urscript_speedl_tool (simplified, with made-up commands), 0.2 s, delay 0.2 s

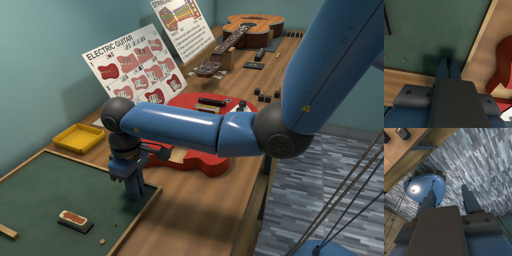R 478 414 961, 0 100 0, 75 0 67, 60. L -161 505 485, 0 100 0, 40 0 92, 10. Base. Camera 529, -2 55 83, 100 4 0

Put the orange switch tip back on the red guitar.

right: speedl(in_tool([0.000, 0.000, 0.000, 0.00, 0.00, 0.00]), a=5)
right: rq_move(92)
left: speedl(in_tool([0.001, 0.000, -0.069, 0.00, 0.00, 0.00]), a=5)
left: rq_move(255)
set_base([0.000, 0.000, 0.00])
